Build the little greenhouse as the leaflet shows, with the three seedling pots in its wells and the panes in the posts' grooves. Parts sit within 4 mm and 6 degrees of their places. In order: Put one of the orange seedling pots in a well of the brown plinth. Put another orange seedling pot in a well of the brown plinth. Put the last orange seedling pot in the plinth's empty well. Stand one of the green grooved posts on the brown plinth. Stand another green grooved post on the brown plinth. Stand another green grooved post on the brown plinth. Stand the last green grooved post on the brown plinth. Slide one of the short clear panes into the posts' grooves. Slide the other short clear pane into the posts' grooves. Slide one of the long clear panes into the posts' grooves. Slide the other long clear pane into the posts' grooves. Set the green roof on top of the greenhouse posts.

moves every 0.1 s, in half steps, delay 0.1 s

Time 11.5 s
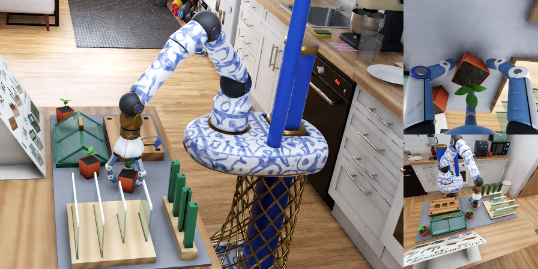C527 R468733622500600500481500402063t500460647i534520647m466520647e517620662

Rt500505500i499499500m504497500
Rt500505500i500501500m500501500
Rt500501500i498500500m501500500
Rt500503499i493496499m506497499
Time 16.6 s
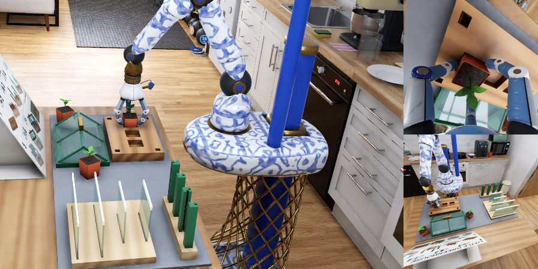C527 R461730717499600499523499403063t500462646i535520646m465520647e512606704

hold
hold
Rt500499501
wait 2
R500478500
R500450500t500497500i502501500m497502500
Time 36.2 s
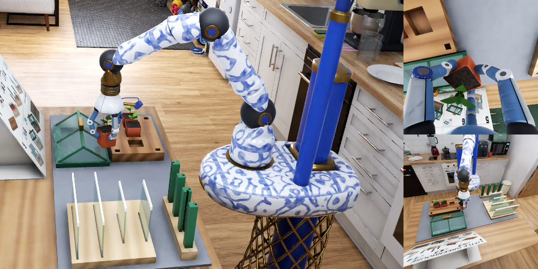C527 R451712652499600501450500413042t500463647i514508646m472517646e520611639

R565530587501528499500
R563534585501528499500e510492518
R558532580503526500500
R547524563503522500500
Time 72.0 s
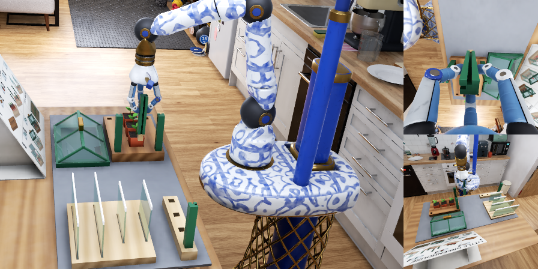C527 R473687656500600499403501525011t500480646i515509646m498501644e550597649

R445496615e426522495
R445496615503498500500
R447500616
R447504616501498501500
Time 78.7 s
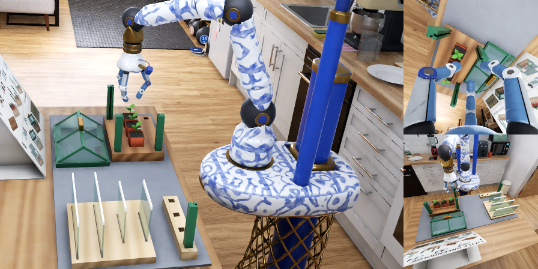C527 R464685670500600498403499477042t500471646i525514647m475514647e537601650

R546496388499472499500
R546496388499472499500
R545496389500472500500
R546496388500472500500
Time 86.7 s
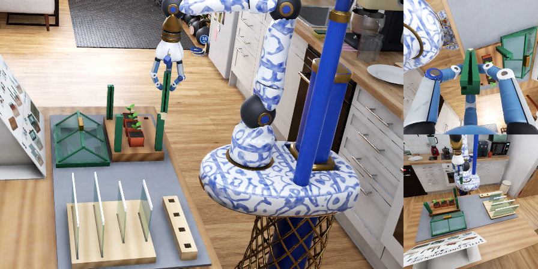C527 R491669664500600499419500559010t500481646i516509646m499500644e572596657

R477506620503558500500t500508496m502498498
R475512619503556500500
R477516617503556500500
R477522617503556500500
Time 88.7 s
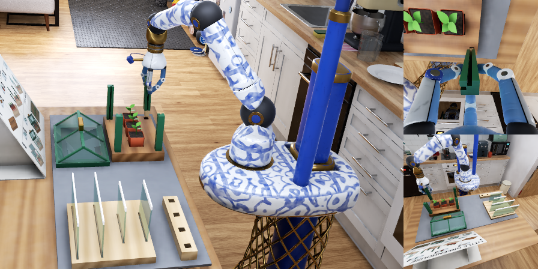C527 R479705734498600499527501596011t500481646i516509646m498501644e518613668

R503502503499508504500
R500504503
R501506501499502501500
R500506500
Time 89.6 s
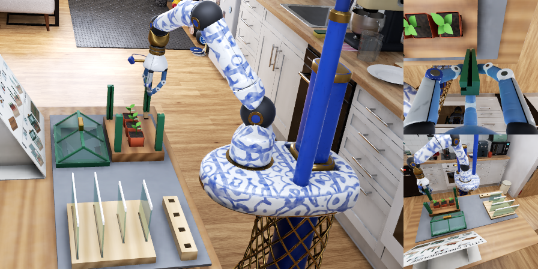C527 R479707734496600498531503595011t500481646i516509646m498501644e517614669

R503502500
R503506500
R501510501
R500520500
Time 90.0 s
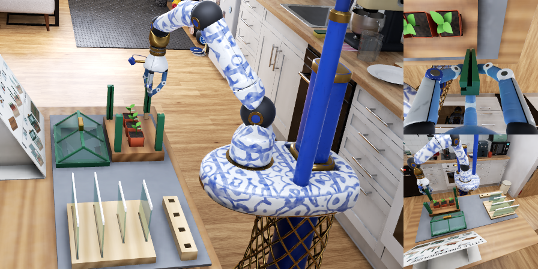C527 R479708734496600498531503595011t500481646i516509646m498501644e517614669

R500528500
R500528500
R500524500
R501514499
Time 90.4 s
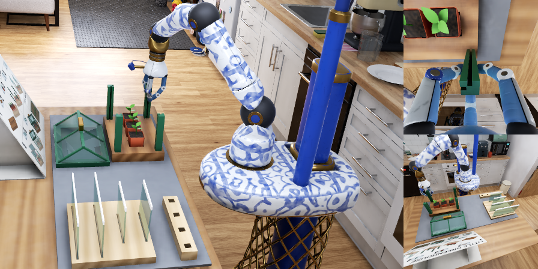C527 R479714734496600498531503595011t500481646i516509646m498501644e516615670

hold
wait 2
R500502500t500505498i496495498m500500499
Rt500501500i499500500m501500500
Rt500499500i501500500m499501500
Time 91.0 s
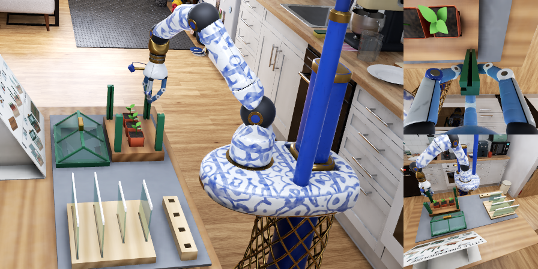C527 R479715734496600498531503595011t500481646i517510646m498501644e515616670

Rt500498500i502500500m498501500
Rt500498499i502500499m497501500
Rt500497500i503501500m497502501
Rt500491500i508504500m488507502
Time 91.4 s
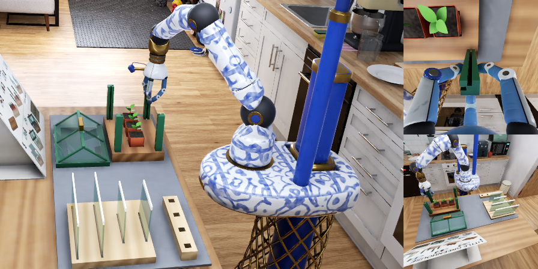C527 R480715734496600498531503595016t500478646i519511646m496502644e515616670

Rt500493501i507504501m483510502
Rt500496500i504502500m484509501
Rt500501500i499500500m489506501
Rt500502500
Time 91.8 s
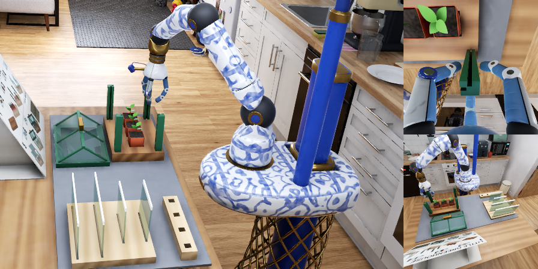C527 R479715734496600498531503595037t500471646i525514646m481511646e515616670

Rt500502500
Rm499501500
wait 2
R500480500t500505500i496498500m504498500
R500458500
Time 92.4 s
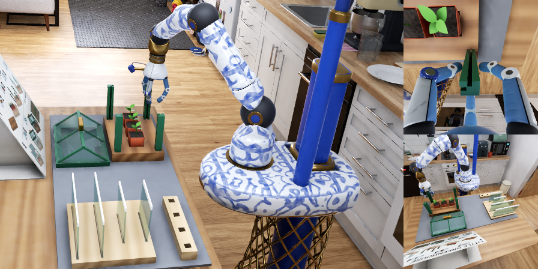C527 R479715734496600498531503595037t500473646i523513646m477513646e515616670

R500432500t500505500i496498500
R499414499t500504500i496498500m504498500
R499414496501498499500t500502499i498498499m503499499
R500424489501496499500t500505498i493496497m507496497
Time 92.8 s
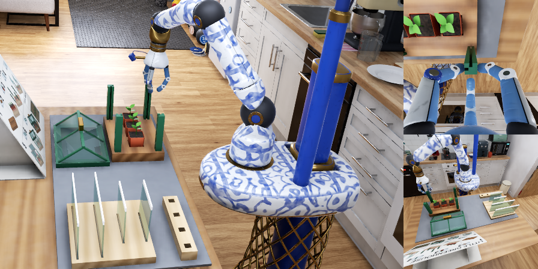C527 R479699734496600499531502595026t500480646i518511646m482510646e521611667

R500444460500486500500t500501500i500499500m501500500
R502464429500474500500t500503499i496498499m503498499
R504480408501466499500t500505499i494497498m506497498
R502492395501462499500t500499501i501501501m499500501
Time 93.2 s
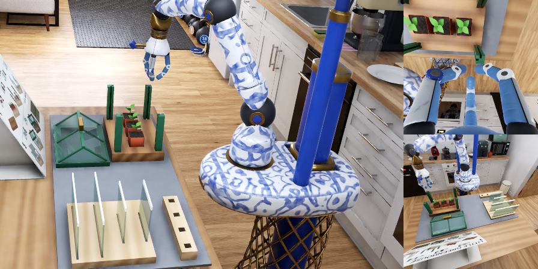C527 R480688723495600500517501598018t500483645i515509645m485509645e532604659

R502502393500460497500t500501500i498499500m502499500
R502506393500460497500t500496502i504502503m495502503
R504508391500460500500
R505510392500460500500m497502501
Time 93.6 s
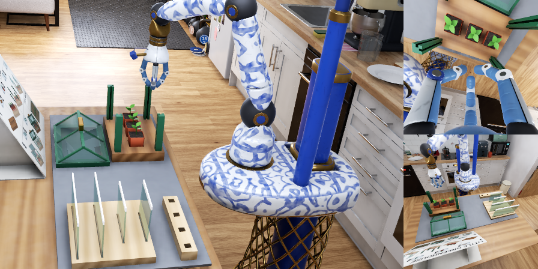C527 R480689703497600500491500600016t500483646i513508645m487508645e542600655

R504510394500460497500i502501500
R502512395500462497500
R502512393499462499500
R504512391499460499500
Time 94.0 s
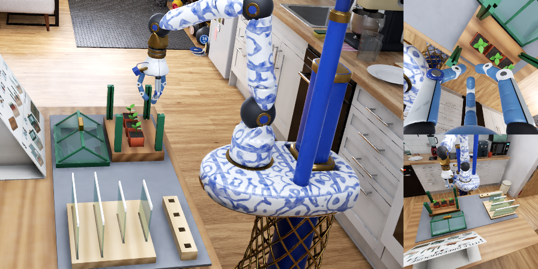C527 R481691679497600500462499593022t500481647i516509647m484510646e552597652

R504512394499460499500
R504512394500460500500
R504512394500462500500
R504512394499462499500
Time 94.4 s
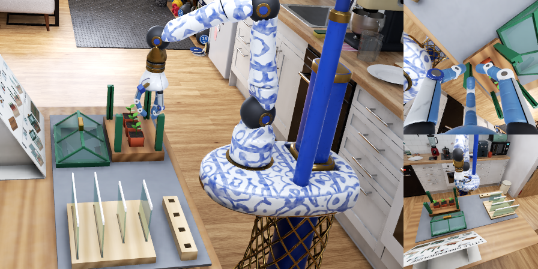C527 R481694656498600501436498577022t500481647i517510647m484510646e556597651

R501512394499460499500
R502512393499460499500
R504512394499462499500
R504512394499460499500
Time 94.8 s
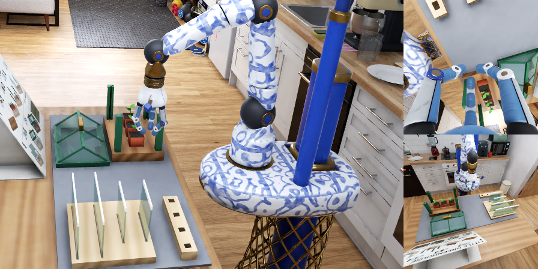C527 R482697633498600501417498555022t500481647i517510647m484510646e554597647

R501512394499460499500
R502512393499460499500
R502512393497462500500
R504512394497462500500
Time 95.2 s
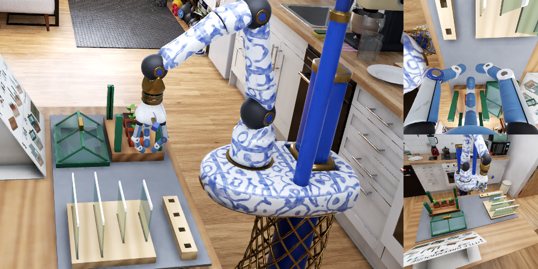C527 R482699609499600501404499528022t500481647i517510647m484510646e548599639

R502514395499460499500
R502514393499460499500e471522444
R501512397497462500500
R502510407499466501500
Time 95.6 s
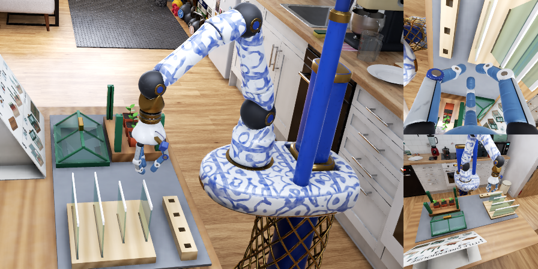C527 R483702586500600501400500498022t500481647i517510647m484510646e541603628

R502508426499472501500
R501506450499482499500
R500502477499492499500
hold
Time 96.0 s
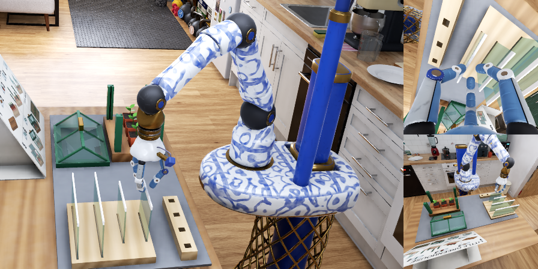C527 R483704569501600501403501477022t500481647i517510647m484510646e536608619

R500500500499500501500
hold
R500502500
R500520503
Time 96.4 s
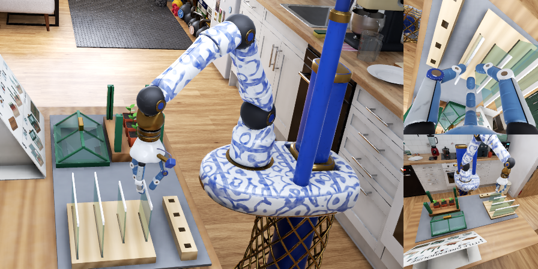C527 R483704568500600500403500477022t500481647i517510647m484510646e537608619

R504540504499500501500
R506556503
R504560501
R501552501
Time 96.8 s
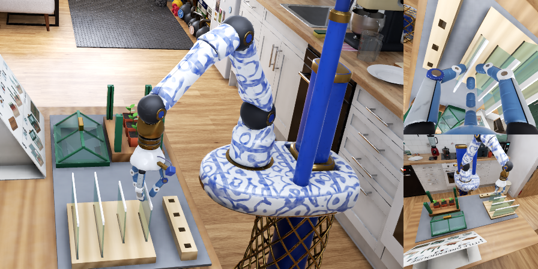C527 R484712569499600500403499477022t500481647i517510647m484510646e535609618

R501534501
R501516501
hold
hold
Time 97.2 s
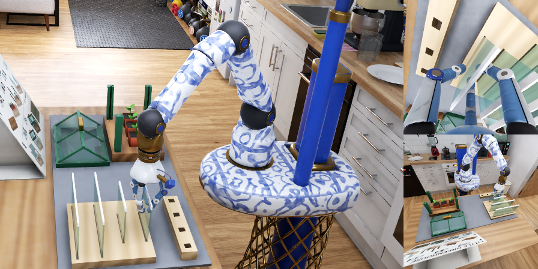C527 R484720569499600500403499477022t500481647i517510647m484510646e533611615

Rt500503500i498499500m502499500
Rt500506500i496497500m504498500
R500500500
Rt500506500i496497500m504497500
Rt500506500i495498500m504497500
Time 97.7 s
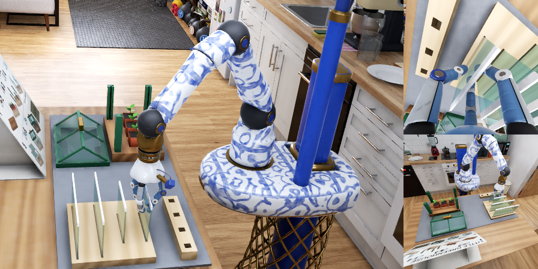C527 R484720569499600500403499477015t500486647i514508647m486508647e533611615

Rt500506500i495498500m504497500
Rt500500499i499500500m505497500
Rm505497499
Rm506496499
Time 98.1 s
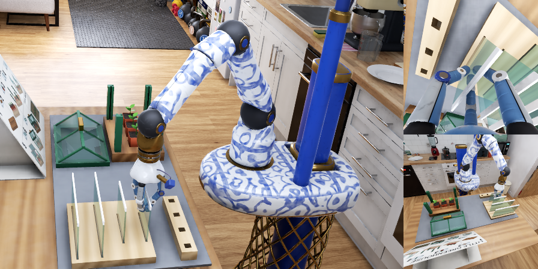C527 R484720569499600500403499477008t500489647i510507647m490506647e533611615

Rm505496499
Rt500505498i495497497m504497497
Rt500508496i491494495m507495494
Rt500510496i489493494m509494493
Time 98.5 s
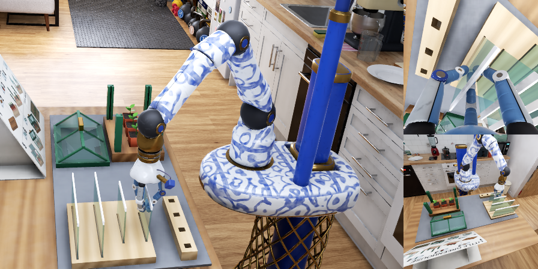C527 R484720569499600500403499477005t500487647i510506646m494505647e533611615

hold
Rm508494495
hold
hold
R500476500
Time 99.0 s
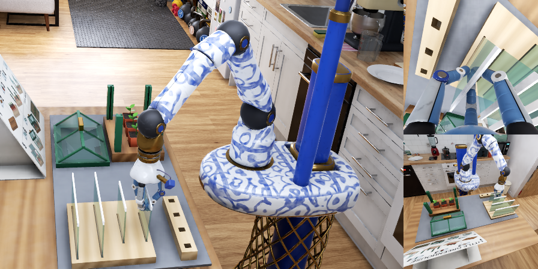C527 R484720569499600500403499477002t500489647i507505645m495505646e533611615

R500446500
R500416503
R496394510500496500500
R493392538500488500500
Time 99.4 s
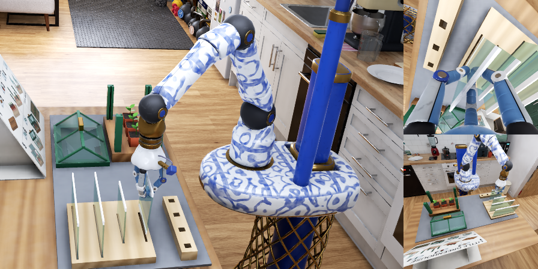C527 R484707569499600499403499476002t500489647i507505645m495505646e536608619

R489406568500482500500
R483426593501476499500
R481440608501470499500
R479454615503466500500
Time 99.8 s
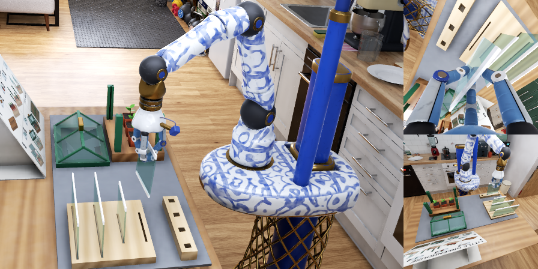C527 R482688585499600499407498462002t500489647i507505645m495505646e543602631

R479462617504466499500
R479470620504466499500
R478476622503466500500
R478478625503464500500
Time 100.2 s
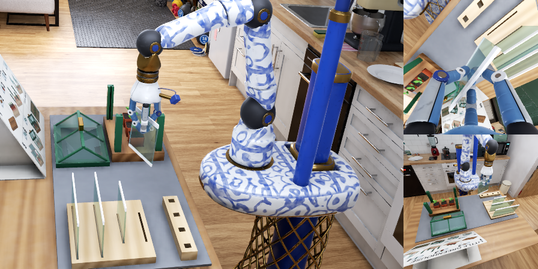C527 R477680611499600500420499440002t500489647i507505645m495505646e549598642

R478480625503464500500
R478484622504466499500
R478486625504466499500
R478488625501466499500
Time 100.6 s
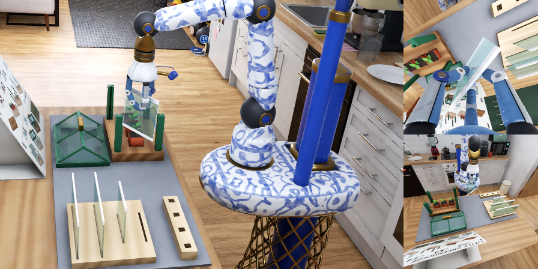C527 R473676637499600501438500421002t500489647i507505645m495505646e552597647

R479490626501464499500
R478490625503464500500
R478492625503464500500
R478492625503466500500
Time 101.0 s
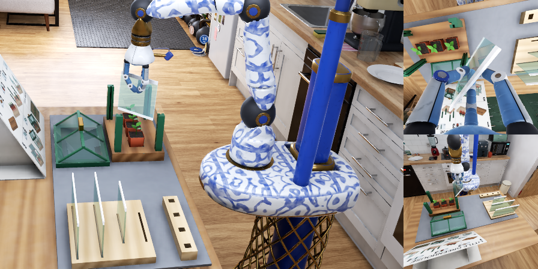C527 R469674664499600501461500408002t500489647i507505645m495505646e549598650

R478494625503466500500
R478494625503464500500
R478496625503464500500
R478498627503466500500
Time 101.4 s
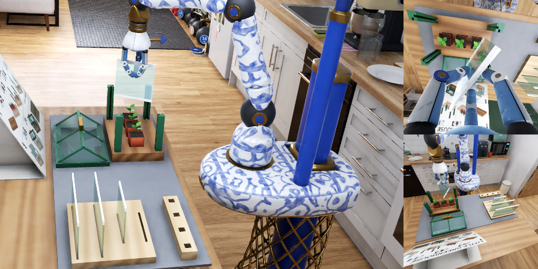C527 R464672691500600501487501401002t500489647i507505645m495505646e539600654

R478502625503466500500e438532540
R479506620503466500500e439536547
R479512615503468503500e445540555
R485520589501476501500
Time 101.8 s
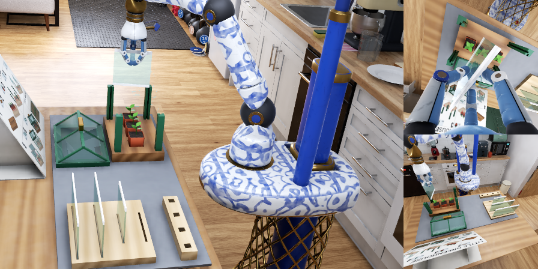C527 R460673717500600502513502401002t500489647i507505645m495505646e525607664

R490524558503484500500
R494516525
R497504508501498501500
hold
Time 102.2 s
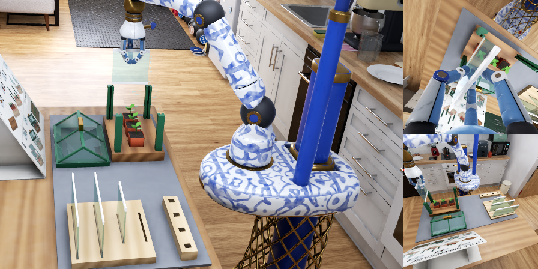C527 R458676728500600503522503403002t500489647i507505645m495505646e519613672

R500500500
R501500499501500501500
R501500499504498501500
R501502499507498501500
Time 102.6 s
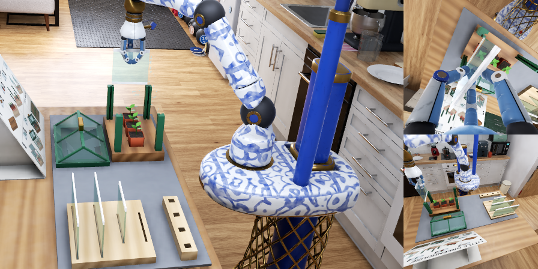C527 R458676728499600504523504403002t500489647i507505645m495505646e519613672

R501506499510498501500
R501508499507498501500
R501512499
R500518500
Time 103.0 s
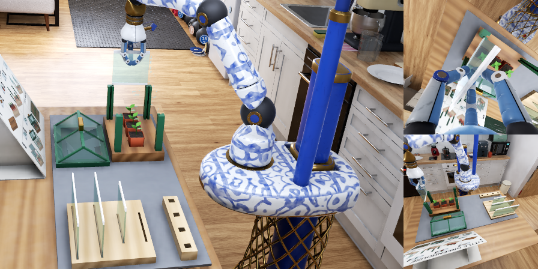C527 R459678728498600509524509403002t500489647i507505645m495505646e521611669

R500518500
R500514500
R500508500
hold
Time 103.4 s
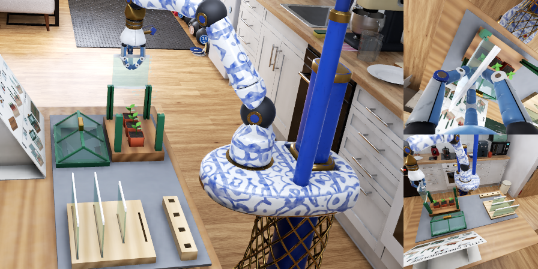C527 R458682728498600509524509403002t500489647i507505645m495505646e521612669

hold
hold
R500518500
R500540500
R500562500
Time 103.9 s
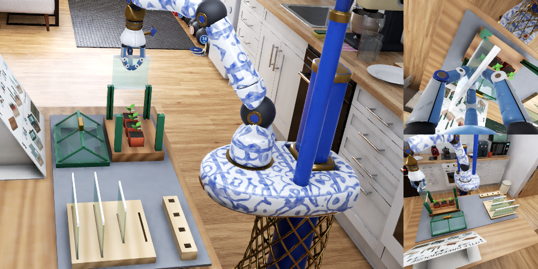C527 R458685728498600509524509403002t500489647i507505645m495505646e520612669

R500578500
R500584500
R500580500
R500566500
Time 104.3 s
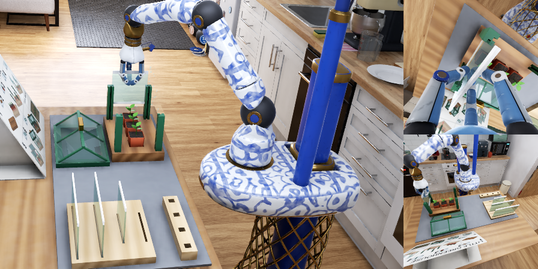C527 R458699728498600509524509403002t500489647i507505645m495505646e517614670

R500550500
R500534500501500501500
R501522501
R500510500
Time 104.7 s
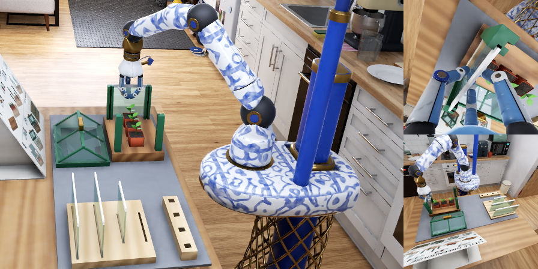C527 R458712728498600509524509403002t500489647i507505645m495505646e514617672

R500502500
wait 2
Rt500504498i496497498m504497498
Rt500501500i499500500m501500500
Rt500499500i501500500m499500500
Rt500498500i502501500m498501500
Rt500498499
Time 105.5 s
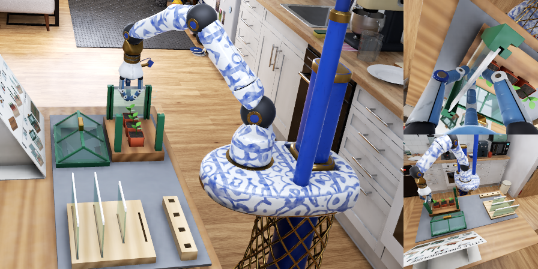C527 R458713728498600509524510404004t500488647i508506646m494505646e514617672

Rt500497500i502501500m497501500
Rt500496500i505502500m492503500
Ri505502501m493503500
hold
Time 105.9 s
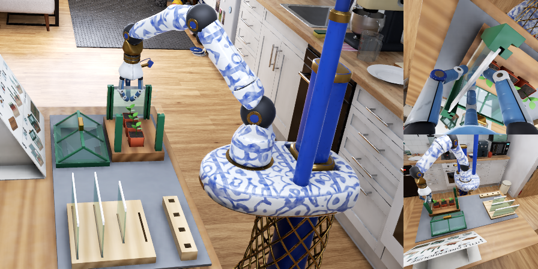C527 R458713728498600509524510403010t500485647i510507646m491507646e514617672

Rm498501501
Rm499500501
Ri501500500
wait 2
R500484500
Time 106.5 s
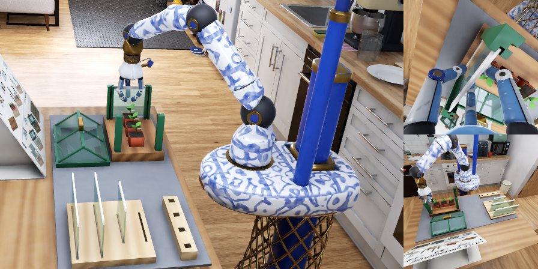C527 R458713728498600509524510403018t500483647i514508646m485509647e514617672

R500464500
R501440499
R501422499t500498500i502501501m498501500e515484487
R500418497
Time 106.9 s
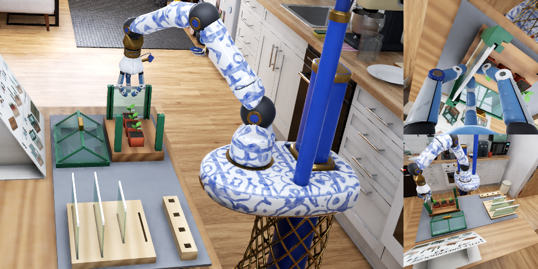C527 R458706728497600509524510404018t500483647i514508646m485509647e516615671

R500430489499502499500i502501500
R503452466499510499500
R504472439500518500500
R504486417499522501500
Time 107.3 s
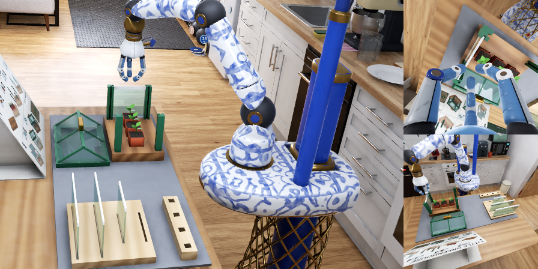C527 R459691725498600509521509403022t500481647i516509647m484510647e520611667

R507494405499526501500
R508500404497528500500
R507502400496528501500
R505504401496526501500
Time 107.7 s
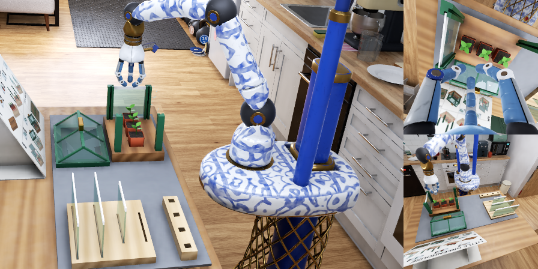C527 R460689705498600509502509400022t500481647i516509646m484510647e527606658

R508506401497526500500
R508506401497528500500
R507508400497528500500
R507508400497528500500
